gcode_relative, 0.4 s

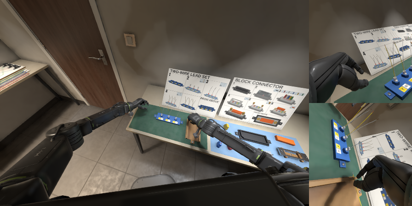R 466 -305 45, 29 -16 -95, 90 39 21, 1, tips 13 30 105, 14 49 105, 5 37 62, -9 34 55, -18 33 50. L 593 -4 97, 3 -69 -73, -73 48 -48, 8, tips 13 -24 105, 13 -54 105, 5 -37 62, -8 -34 55, -18 -33 50. Base. Camera 130 -9 696, 63 -7 -77, -11 -99 0

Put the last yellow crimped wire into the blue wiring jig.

T1 G91 G1 X-0.1 Y-39.7 Z14.9 A14.6 B7.4 C-15.5 S0.4
T2 G91 G1 X0.0 Y-0.3 Z0.0 A0.0 B0.0 C0.0 S8.6
